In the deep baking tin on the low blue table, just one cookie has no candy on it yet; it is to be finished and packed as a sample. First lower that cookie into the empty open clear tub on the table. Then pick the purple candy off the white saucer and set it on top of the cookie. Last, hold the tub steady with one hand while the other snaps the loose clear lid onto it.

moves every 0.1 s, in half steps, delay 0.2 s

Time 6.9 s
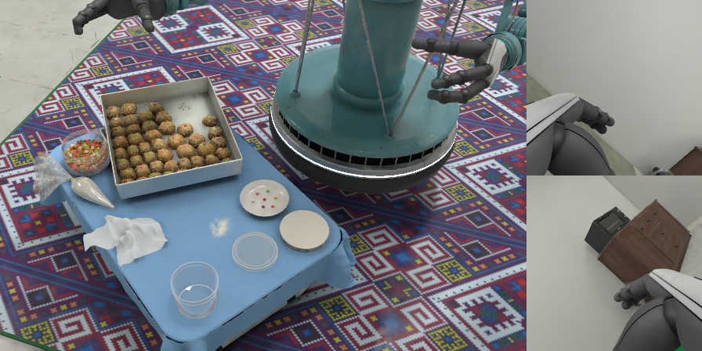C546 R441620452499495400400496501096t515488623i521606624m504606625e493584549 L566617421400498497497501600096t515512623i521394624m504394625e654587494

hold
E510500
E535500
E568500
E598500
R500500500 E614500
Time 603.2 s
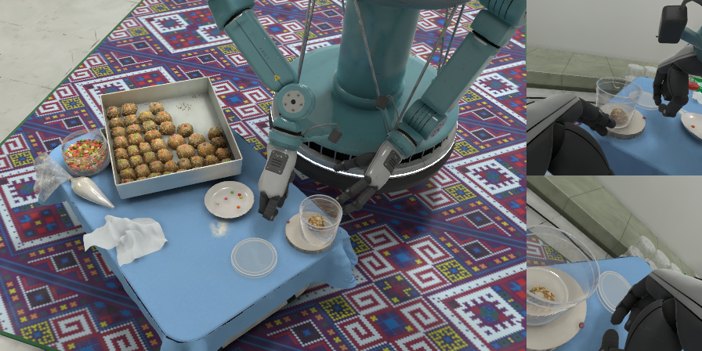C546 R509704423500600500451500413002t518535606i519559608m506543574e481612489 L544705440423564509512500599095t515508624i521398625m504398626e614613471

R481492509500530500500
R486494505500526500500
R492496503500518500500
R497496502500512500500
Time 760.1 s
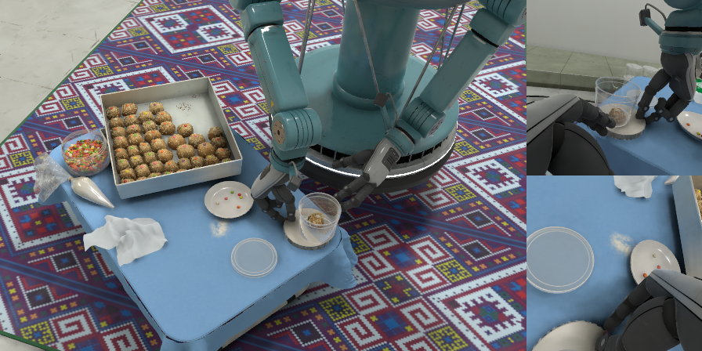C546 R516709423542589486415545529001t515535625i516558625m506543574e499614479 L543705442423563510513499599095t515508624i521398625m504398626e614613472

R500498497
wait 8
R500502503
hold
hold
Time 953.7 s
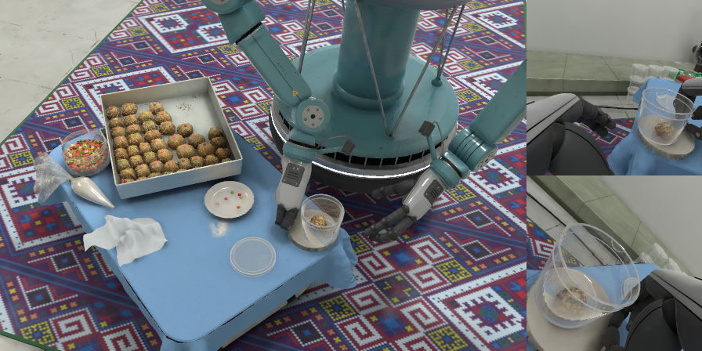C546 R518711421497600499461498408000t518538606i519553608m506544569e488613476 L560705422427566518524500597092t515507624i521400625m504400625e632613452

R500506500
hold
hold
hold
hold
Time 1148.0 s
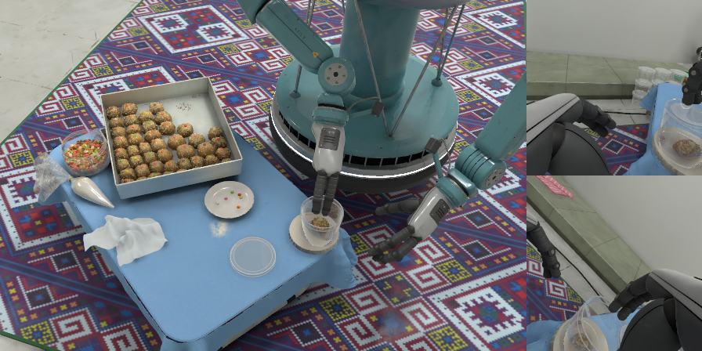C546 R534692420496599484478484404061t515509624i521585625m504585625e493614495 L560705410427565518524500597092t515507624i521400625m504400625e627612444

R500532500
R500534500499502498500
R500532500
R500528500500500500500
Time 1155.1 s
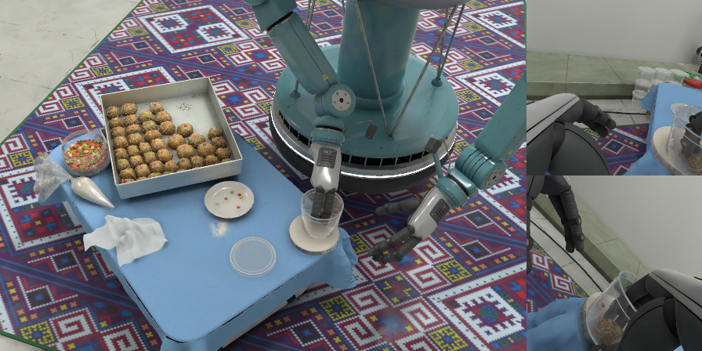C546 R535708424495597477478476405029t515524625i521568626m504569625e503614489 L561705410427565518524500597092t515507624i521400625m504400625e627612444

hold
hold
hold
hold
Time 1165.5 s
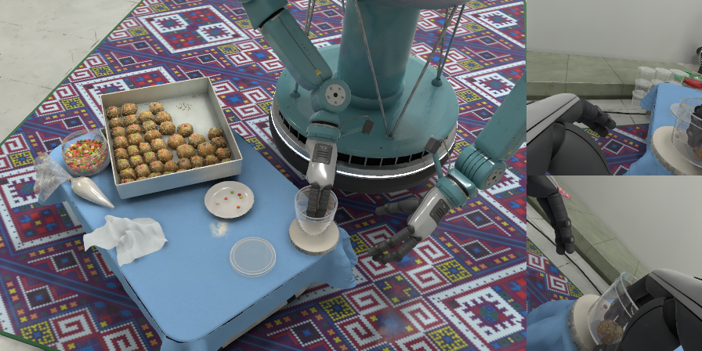C546 R532705423495597478478477405029t514525625i521568625m504569626e498615491 L560705410427565518524500597092t515507624i521400625m504400625e627612444

hold
Rt501507498m500496498
hold
hold
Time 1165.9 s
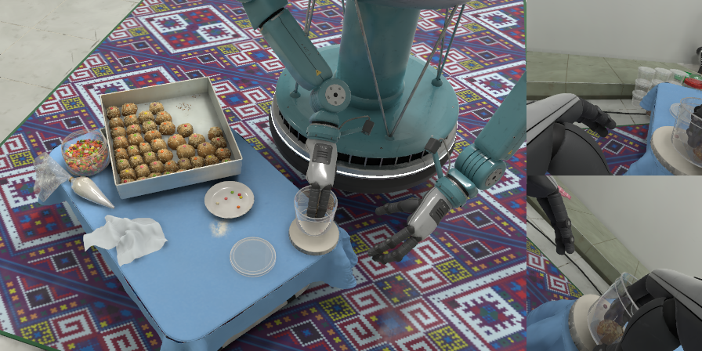C546 R532705423495597478478477405028t514525625i521568625m505569626e498615491 L560705410427565518524500597092t515507624i521400625m504400625e627612444

hold
hold
hold
hold
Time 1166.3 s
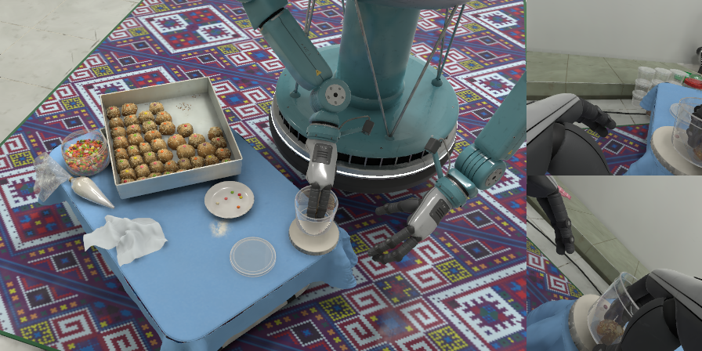C546 R532705423495597478478477405028t515525624i521568625m505569625e498615491 L560705410427565518524500597092t515507624i521400625m504400625e627612444

hold
hold
Rt501506499
hold
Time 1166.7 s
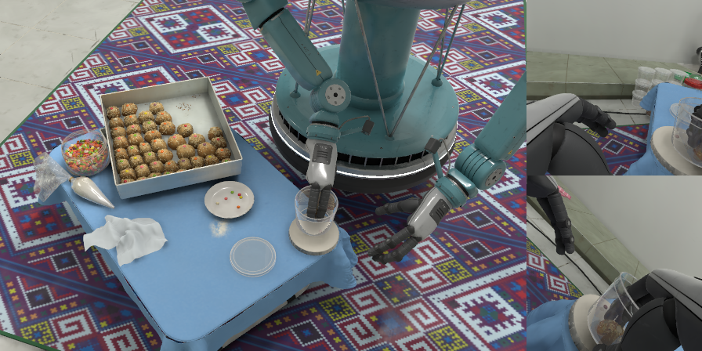C546 R532705423495597478478477405028t515525624i521568625m505569625e498615491 L560705410427565518524500597092t515507624i521400625m504400625e627612444

hold
Rm500497499
hold
hold
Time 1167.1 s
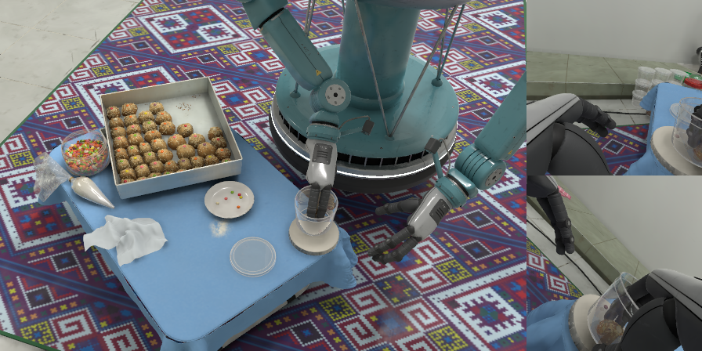C546 R532705423495597478478477405028t515525624i521568625m505568625e498615491 L560705410427565518524500597092t515507624i521400625m504400625e627612444

Rt500506499
hold
hold
hold
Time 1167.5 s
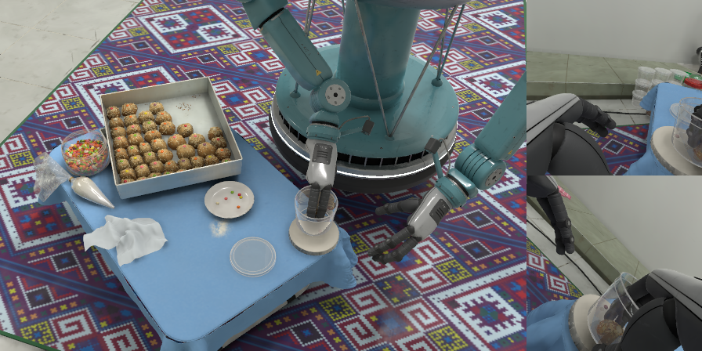C546 R532705423495597478478477405028t515525624i521568625m504568625e498615491 L560705410427565518524500597092t515507624i521400625m504400625e627612444

hold
hold
hold
hold
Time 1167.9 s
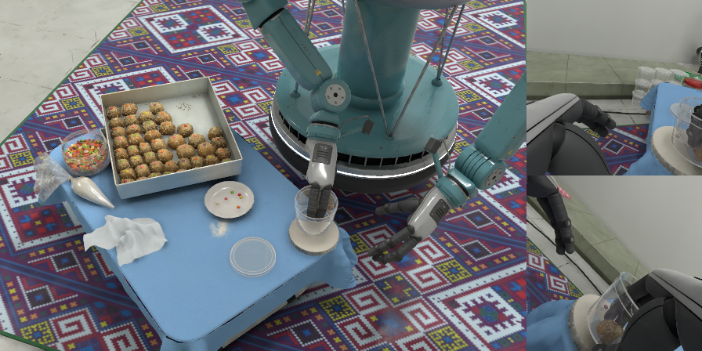C546 R532705423495597478478477405028t515525624i521568625m504568625e498615491 L560705410427565518524500597092t515507624i521400625m504400625e627612444

hold
hold
Rt499507499
hold
hold
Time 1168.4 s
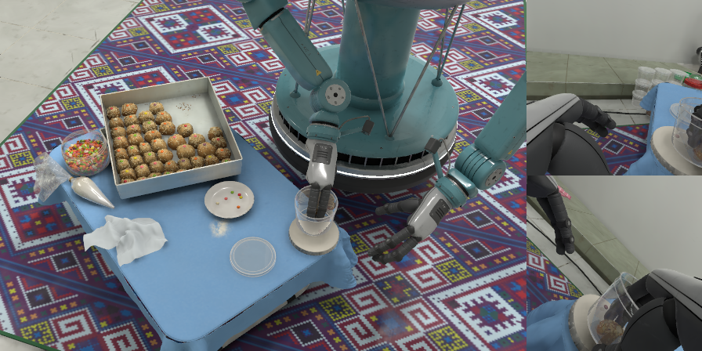C546 R532705423495597478478477405028t515525624i521568625m504568625e498615491 L560705410427565518524500597092t515507624i521400625m504400625e627612444

R499496498501500502500t500507499
R499490498
R497490500501504502500
R494492499501506502500
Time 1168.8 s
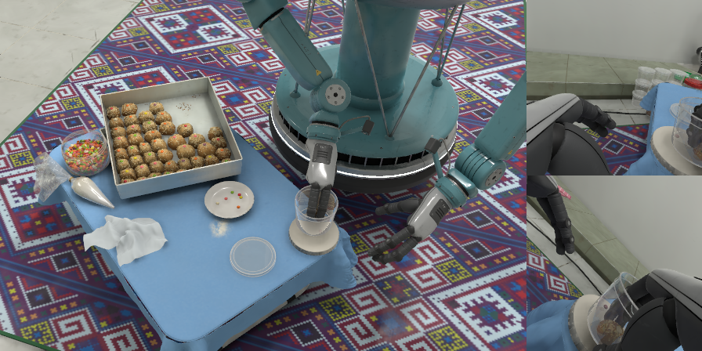C546 R532704423494597478478477405028t514525625i521568625m504569625e497615492 L560705410426565518524500597092t515507624i521400625m504400625e627612444

R495494496503506500500
R492494496502508499500t501507499
R491494494502512499500
R490494493504514499500
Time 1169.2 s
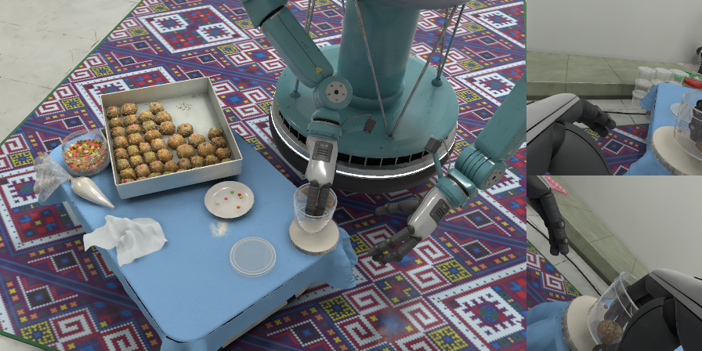C546 R531702423493598480475479406028t514525625i521568625m504569625e497614493 L560705410427565518524500597092t515507624i521400625m504400625e627612444

R490494490504516499500
R490494490506518498500
R487494489506522498500
R486494488508524497500
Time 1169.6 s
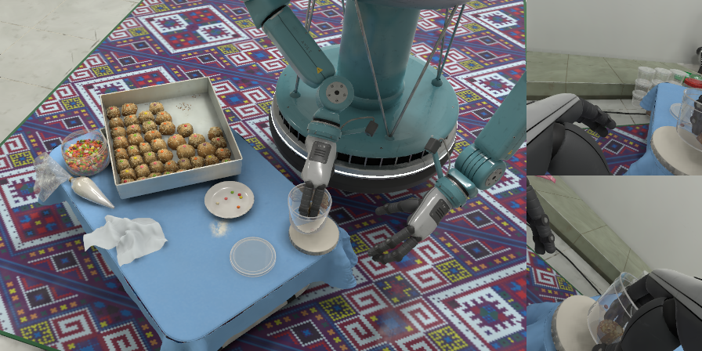C546 R529701421492598483465481408028t515525625i521568625m504569625e499615492 L560705410427565518524500597092t515507624i521400625m504400625e627612444

R486494488508524497500
R485494486506524495500
R483494487506526495500
R485494486508526494500
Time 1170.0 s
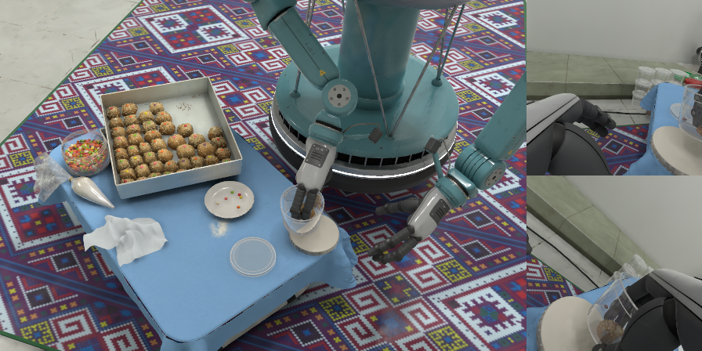C546 R526700419492599490449487415028t515525625i521568625m504569625e502614490 L560705410426565518524500597092t515507624i521400625m504400625e627612444

R485494486508526494500
R485496486508526494500
R485496486508526494500e500498473
R484494485507526492500e491498467
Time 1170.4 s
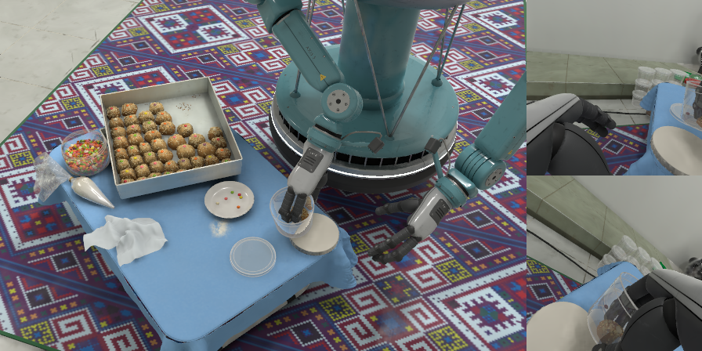C546 R523699416495600497433494426028t515525625i521568625m504569625e506614487 L560705410427565518524500597092t515507624i521400625m504400625e627612444

R482494486507526492500e488498467
R484496485506528491500e489496468
R484496485507528490500e488496467
R481494484507528490500e488496467
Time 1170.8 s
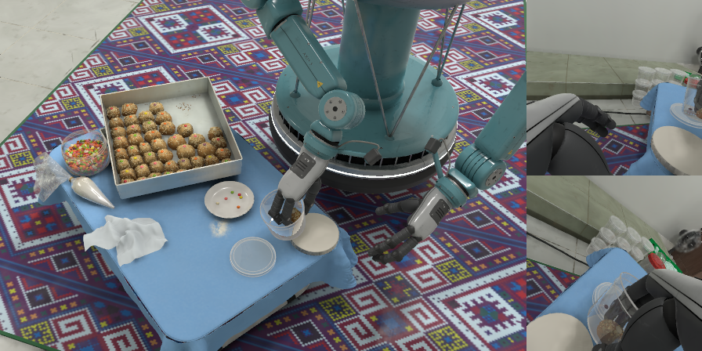C546 R519698414501600502420502440028t515525625i521568625m504569625e503614480 L560705410426565518524500597092t515507624i521400625m504400625e627612444

R481496484506528491500e486494468
R481496484506528491500e488494469
R481496484505526489500e491494474
R481496484503528488500
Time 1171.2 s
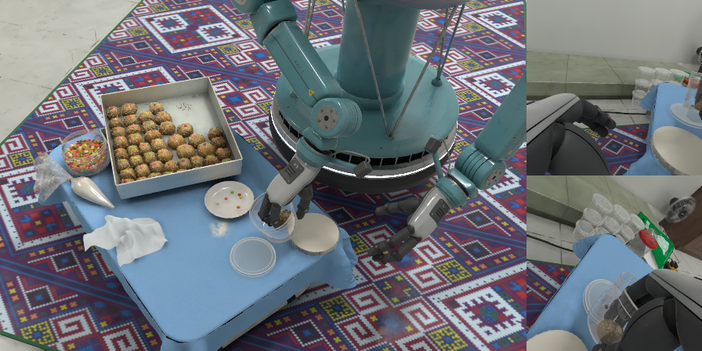C546 R516697410509599506410511458028t515525625i521568625m504569625e501613474 L560705410427565518524500597092t515507624i521400625m504400625e628612444

R481496484503528488500
R481496484503528488500e491494477
R478496484503528488500m500497500e482494476
R477496485503530488500e485494479
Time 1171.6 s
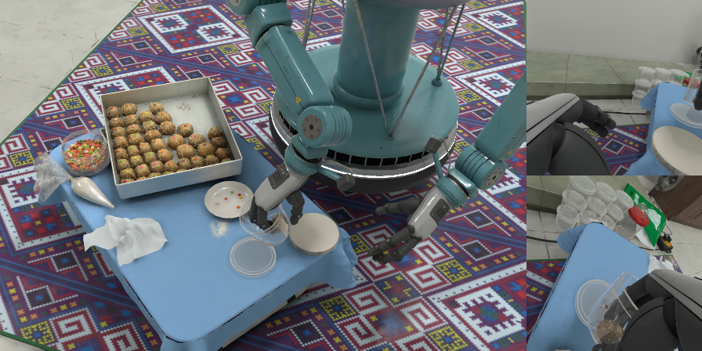C546 R512696407519598506405520478028t515525625i521568625m504569625e500611469 L560705410427565518524500597092t515507624i521400625m504400625e627612444

R478496484501530487500
R478496484501528487500m500497499
R477496485501528487500
R477498485498530487500
